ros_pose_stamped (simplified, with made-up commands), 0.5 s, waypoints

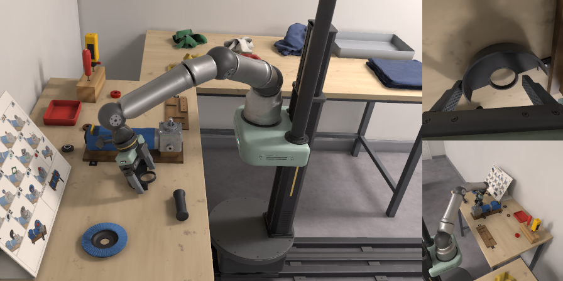R 474 438 23, -41 5 -91, -27 -96 7, 101. Camera 419 1464 847, -11 -83 -55, -99 7 8
pose: {position: {x: 0.4737, y: 0.4384, z: 0.0231}, orientation: {x: 0.968, y: -0.139, z: -0.209, w: 0.006}}
gripper: {position: 0.1008}

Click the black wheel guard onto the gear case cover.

pose: {position: {x: 0.4730, y: 0.4384, z: 0.0199}, orientation: {x: 0.968, y: -0.139, z: -0.209, w: 0.006}}
gripper: {position: 0.0608}
